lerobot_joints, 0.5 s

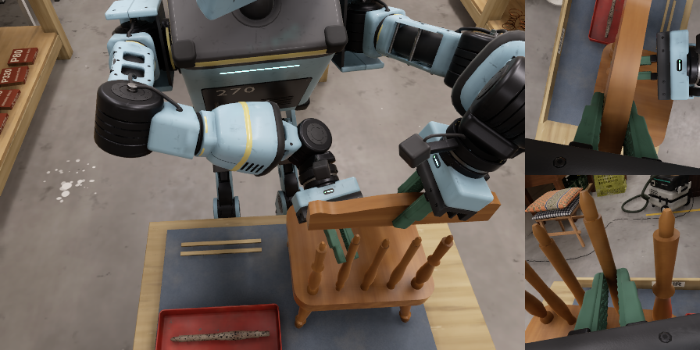R joints 139 2 -110 104 -147 79 -71, 586 85 297, 92 15 -36, 16 -99 0, 12. L joints 139 21 -74 56 110 -106 129, 602 135 443, -3 -34 -94, -100 9 0, 20. Torso joints 354. Base. Camera 872 -94 921, -60 8 -79, 15 99 -1
{"right_j1.pos": 138.8, "right_j2.pos": 2.0, "right_j3.pos": -109.5, "right_j4.pos": 103.7, "right_j5.pos": -147.5, "right_j6.pos": 79.5, "right_j7.pos": -70.8, "right_grip.pos": 11, "left_j1.pos": 139.0, "left_j2.pos": 21.3, "left_j3.pos": -73.8, "left_j4.pos": 55.7, "left_j5.pos": 109.7, "left_j6.pos": -106.4, "left_j7.pos": 128.7, "left_grip.pos": 18, "t1.pos": 353.9, "forward.pos": 0.0, "left.pos": 0.0, "turn_left.pos": 0.0}

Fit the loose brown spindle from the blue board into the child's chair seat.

{"right_j1.pos": 137.7, "right_j2.pos": 1.7, "right_j3.pos": -110.4, "right_j4.pos": 103.6, "right_j5.pos": -148.7, "right_j6.pos": 79.6, "right_j7.pos": -69.8, "right_grip.pos": 0, "left_j1.pos": 139.0, "left_j2.pos": 21.3, "left_j3.pos": -73.8, "left_j4.pos": 55.7, "left_j5.pos": 109.7, "left_j6.pos": -106.4, "left_j7.pos": 128.7, "left_grip.pos": 0, "t1.pos": 354.0, "forward.pos": 0.0, "left.pos": -0.2, "turn_left.pos": 0.0}
